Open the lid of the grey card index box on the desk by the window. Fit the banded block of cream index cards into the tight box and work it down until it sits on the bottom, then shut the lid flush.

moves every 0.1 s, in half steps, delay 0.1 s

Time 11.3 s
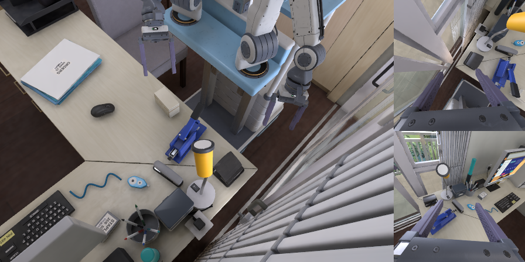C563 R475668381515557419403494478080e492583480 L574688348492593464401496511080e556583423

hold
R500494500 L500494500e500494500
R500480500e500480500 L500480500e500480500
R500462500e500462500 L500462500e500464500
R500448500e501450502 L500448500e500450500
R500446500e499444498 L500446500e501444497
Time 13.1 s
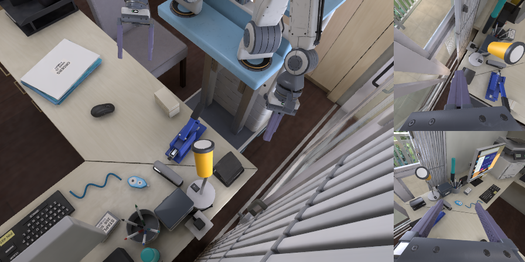C563 R450658389494557418400495503080e492573480 L556677326485587453402494520000e559573411

R378500566501542502500 L392490392476500505500
R381500574501542502500 L389490395477496502500
R388500577501540502500 L388490398477494502500
R407500570500534500500 L383492402477490502500
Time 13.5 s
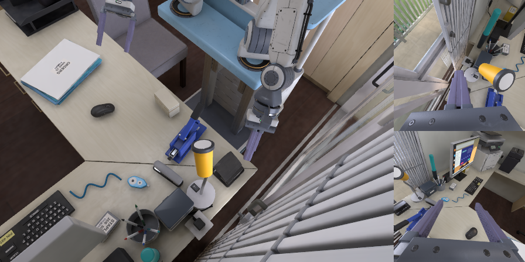C563 R432658400476557421403494525080e492573480 L539676310485580442402495519000e556575399

R428500558500526500500 L380494407478488500500
R455500539500518500500 L376498413478484500500
R474500523 L373504420480480499500
L373516431483476500500
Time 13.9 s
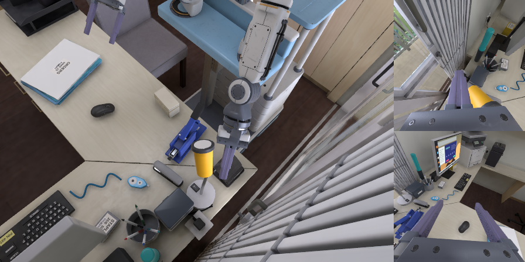C563 R422658408468557425407495536080e492573480 L520676295490573433401497512000e547579387

L372526440485474499500
L373542455487470499500
L377556466489466498500
L384574483490464497500
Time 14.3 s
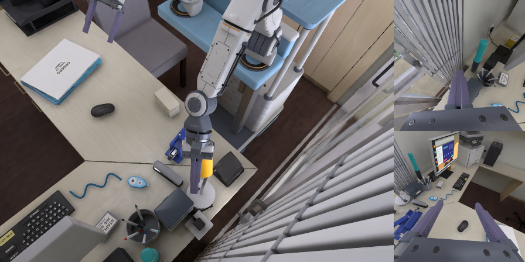C563 R422658408467557425407495537080e492573480 L500682287501568427400498497000e531588377

L396590497492462497500
L410604511496462495500
L423614523497462493500
L436622533497462493500
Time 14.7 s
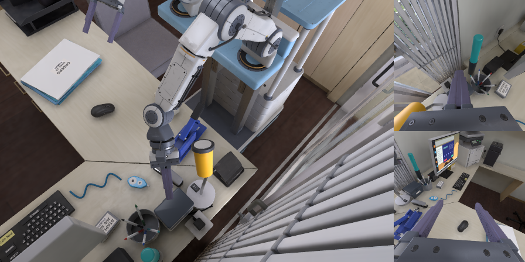C563 R422658408467557425407495537080e492573480 L485697287518566427403500476000e512605371

L447628542497462493500
L458632546497464493500
L466632550497464493500
L469632553495466493500
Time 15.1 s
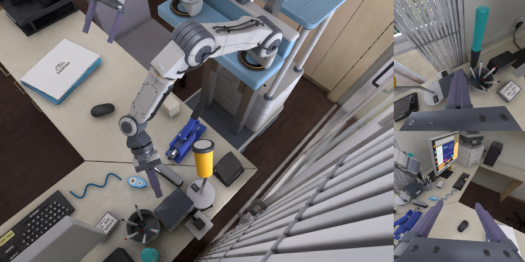C563 R422658408467557425407495537080e492573480 L477717294536563431410504456000e497626370

L474632555493468494500
L477634556490468497500
L482630554489470500500
L486614548490474502500
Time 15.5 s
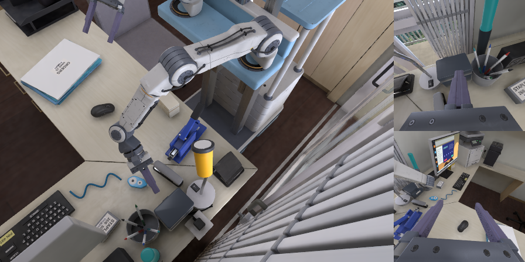C563 R422658408467557425407495537080e492573480 L473738303549559437420504441000e489652372

L492588540490480502500
L495556526
L497530514496494501500
hold
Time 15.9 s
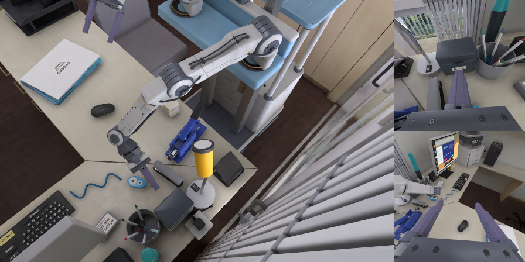C563 R422658408467557425407495537080e492573480 L472750308555557439425500434000e488669376

hold
L500502500
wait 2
L511514485
L523528472
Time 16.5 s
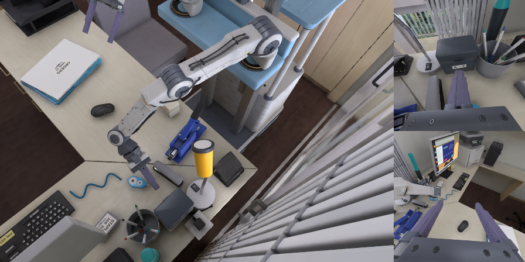C563 R422658408467557425407495537080e492573480 L472751308555557439425500433000e488669376

L534540461
L536542460
L532534466
L525524471
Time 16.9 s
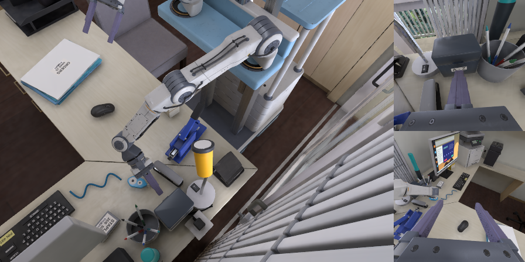C563 R422658408467557425407495537080e492573480 L476755303555557439425500433000e491674373

L516506481
L510488487
L506470493
L505456496
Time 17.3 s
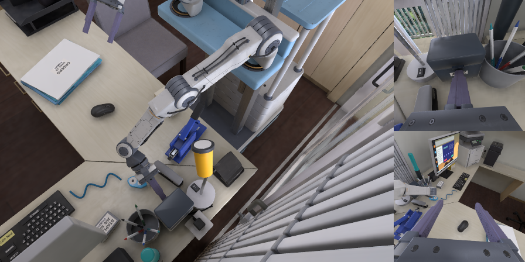C563 R422658408467557425407495537080e492573480 L480757299554557439425500433000e493674371

L507448495
L512440491
L518438486
L523438482
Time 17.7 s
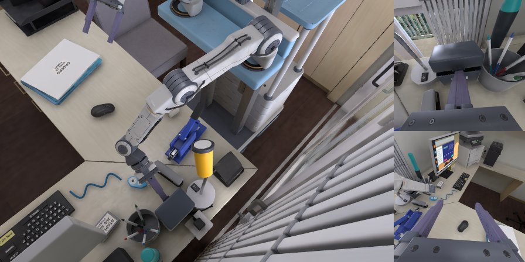C563 R422658408467557425407495537080e492573480 L480750298554557439425500434000e492666369

L526442479
L530446473
L535452469
L538458466
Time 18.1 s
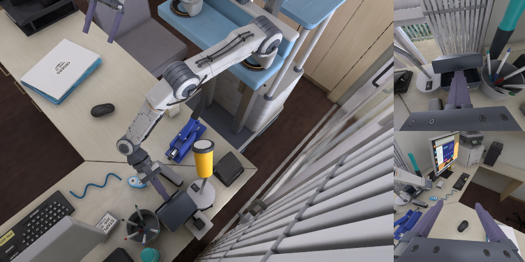C563 R422658408467557425407495537080e492573480 L484741295554557439425500434000e493655367

L541464463
L545470461
L546478459
L545486461
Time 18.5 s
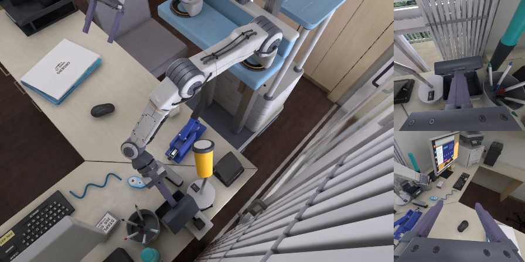C563 R422658408467557425407495537080e492573480 L491735289554557439425500434000e497647362

L541492463
L535498467
L524500478
L515502488
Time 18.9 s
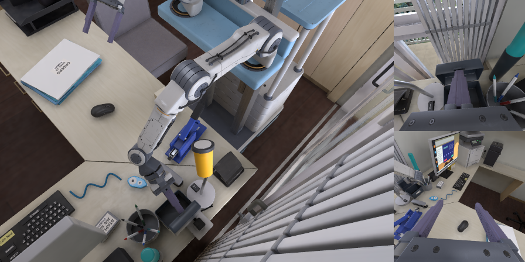C563 R422658408467557425407495537080e492573480 L498733283554557439425500434000e501645358

hold
hold
hold
hold
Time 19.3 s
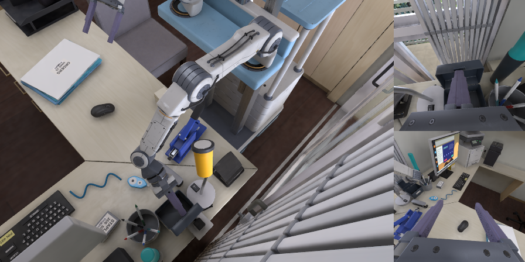C563 R422658408467557425407495537080e492573480 L499733282554557439425500434000e501645358

L480500531503498503500
L461498565506498504540
L448498604510496509540
L448498627513496510540
L453500640516496513540
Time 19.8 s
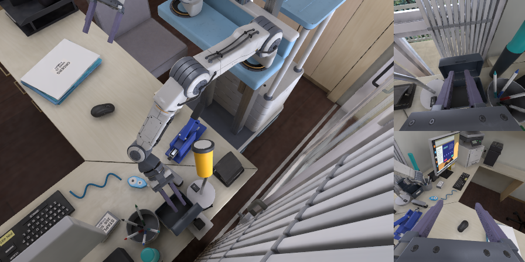C563 R422658408467557425407495537080e492573480 L493733292553561441426500433050e497640364

L454502647517498515500
L456502648517500515500
L456504648517502517500
L459504649519502516500
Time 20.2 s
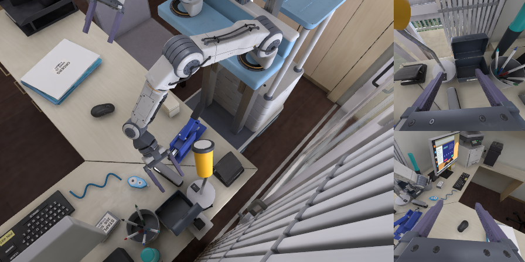C563 R422658408467557425407495537080e492573480 L486734315549569447426500432079e492630374

L459506649519502516500
L461508650519502516500
L464510651519502516500
L468512652519502516500
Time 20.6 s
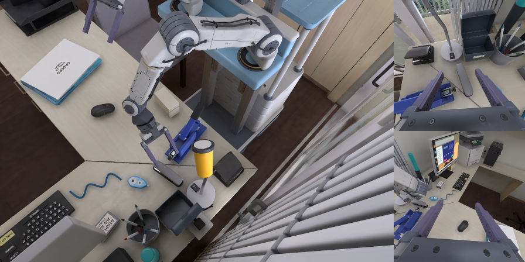C563 R422658408467557425407495537080e492573480 L481735335542577453425500433079e490624383

L471512653519504516500
L475514651520504518500
L478516654522504517500
L484518652522502519500
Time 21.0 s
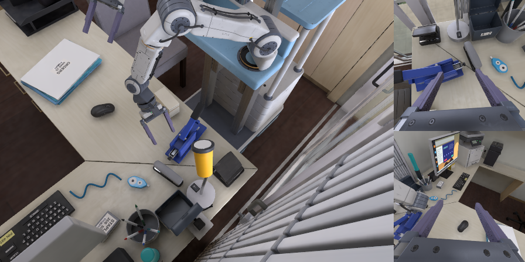C563 R422658408467557425407495537080e492573480 L475737362533586461424499435079e488617398

L487520655524500518500
L493520655524500518500
L496522656524500518500
L498522655524498518500
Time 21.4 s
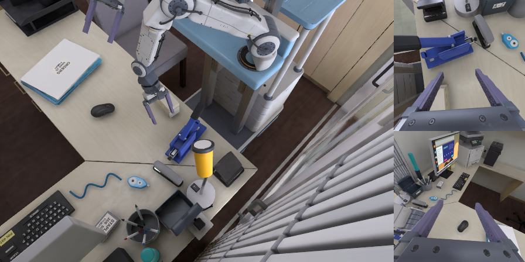C563 R422658408467557425407495537080e492573480 L474740387524593471423500436079e488613410

L500522650524498518500
L501520630522498517500
L501516603518498514500
L500510566513498510500
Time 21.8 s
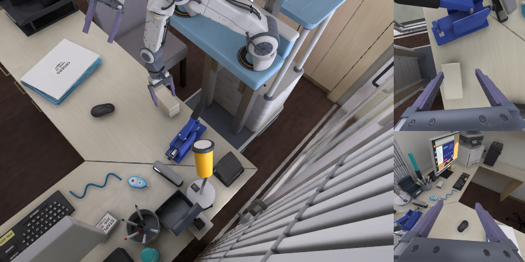C563 R422658408467557425407495537080e492573480 L474743409515597483424500435079e489612420

L499506537
hold
hold
hold
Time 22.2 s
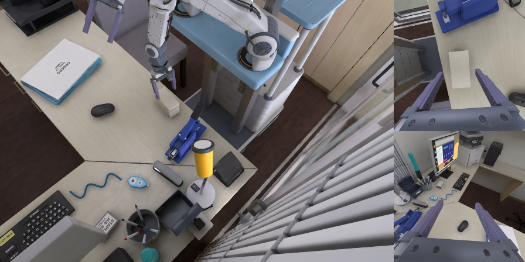C563 R422658408467557425407495537080e492573480 L474744416512598487424500435079e489612422

hold
L498522501
L496544501
L496554501
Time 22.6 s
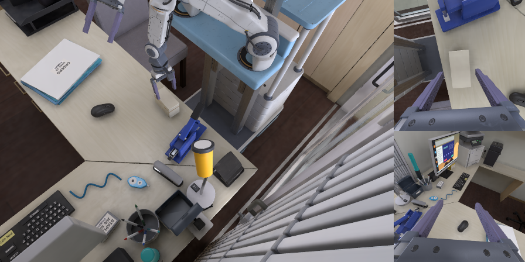C563 R422658408467557425407495537080e492573480 L474746416512598487424500435079e489612422

L496552501
L498540501
L498530501
hold
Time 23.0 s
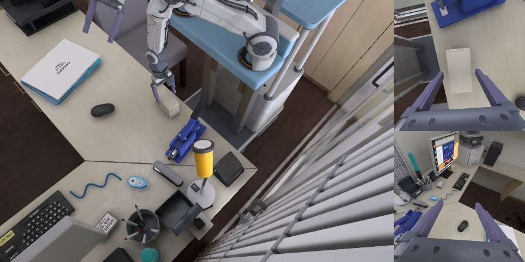C563 R422658408467557425407495537080e492573480 L473754416512598487424500435079e484620423

L500510500
hold
hold
hold
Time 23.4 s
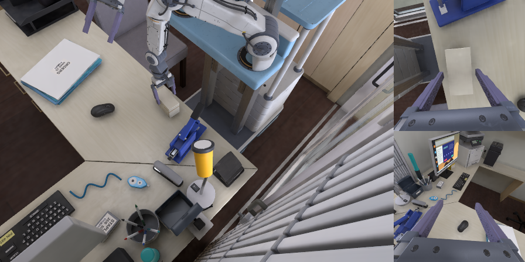C563 R422658408467557425407495537080e492573480 L473755416512598487424500435079e484621423

L500498500501502502460
L500498500500502500460
L500498500500500500460
L500500500500500500490
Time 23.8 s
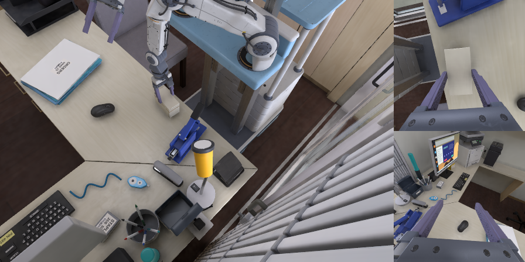C563 R422658408467557425407495537080e492573480 L473755416511599487424500435059e484621423

L500500500500500500490
L500498500500500500490
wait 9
L498474488499506503500
L496454474497514503500
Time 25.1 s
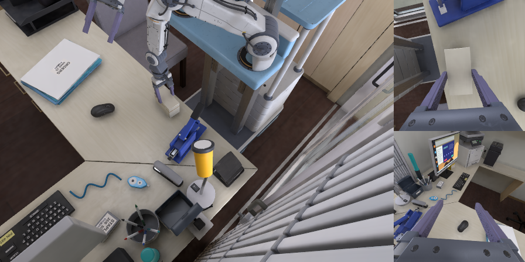C563 R422658408467557425407495537080e492573480 L473755416511599487424500435059e484621423

L492438445496526506500
L490436424494536507500
L487438406493542509500
L485440399493546509500
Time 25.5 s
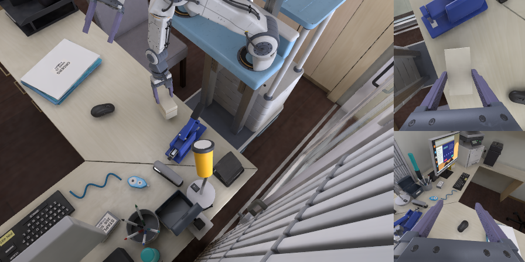C563 R422658408467557425407495537080e492573480 L472747408506599484416497446059e487614419

L485444394491548510500
L484448392491548510500
L485452390491548510500
L484454386490548508500
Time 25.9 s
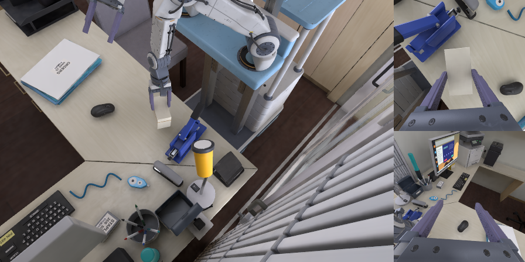C563 R422658408467557425407495537080e492573480 L469737389494598479404489473059e494605406

L487458383490548508500
L489460378488548507500
L494464374488548507500
L496466368488548507500
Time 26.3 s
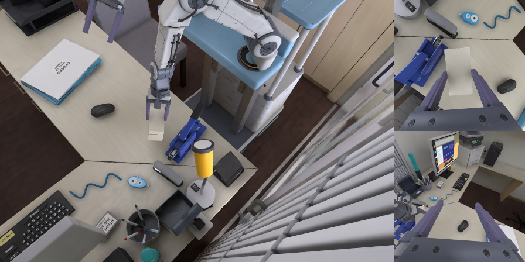C563 R422658408467557425407495537080e492573480 L467731370485596477401484500059e501601394

L500470367490548506500
L503474364491548505500
L509476362491548504500
L512478360493548503500
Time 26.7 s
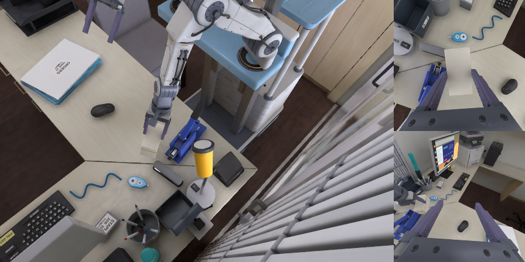C563 R422658408467557425407495537080e492573480 L467727349475594478405482527059e508601381

L517482361494546500500
L524486362494544496500
L533494363496542491500
L542502364496540484500
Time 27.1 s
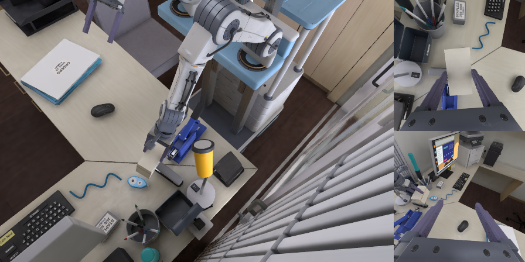C563 R422658408467557425407495537080e492573480 L469725327471594482415483550059e515604368

L551516367498538477500
L555526371498534473500
L554530389500528472500
L545528412499520475500
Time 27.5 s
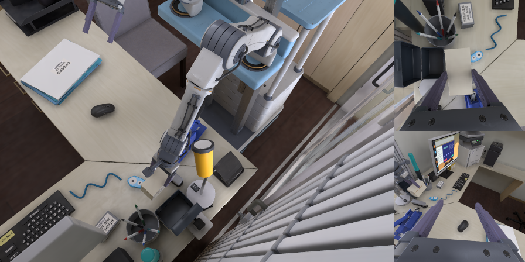C563 R422658408467557425407495537080e492573480 L477729307480597487425493565059e518614357

L532520443499510481500
L518510469
L508504486499502496500
hold
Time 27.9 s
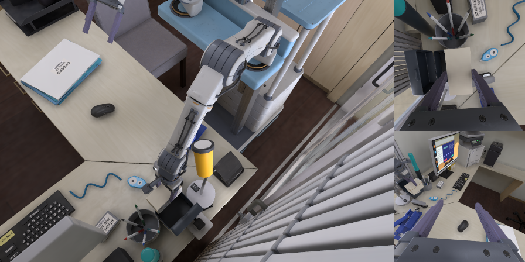C563 R422658408467557425407495537080e492573480 L481732300488599488427500569059e518620353

hold
hold
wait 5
L520500479499500498500
L539504461
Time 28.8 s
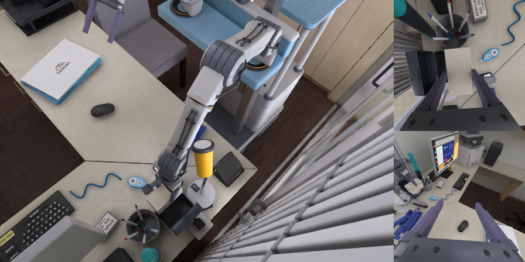C563 R422658408467557425407495537080e492573480 L481732299488598487428500569059e519620353

L548512453
L543520462
L525526475
L515532488
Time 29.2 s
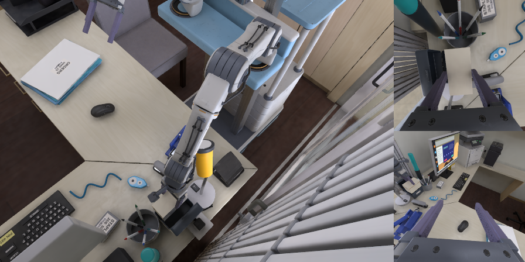C563 R422658408467557425407495537080e492573480 L488734293488599487428500569059e522624349

L505542496
L502550499
L500562500
L500568500
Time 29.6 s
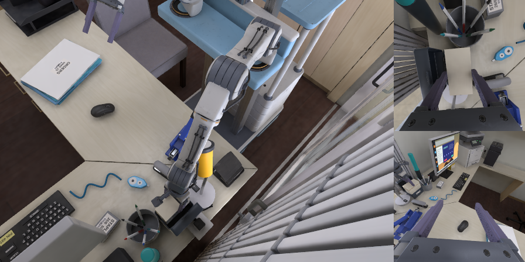C563 R422658408467557425407495537080e492573480 L489741292488599487428500569059e521629347

L500566500
L500558500
L500546500
L501534502
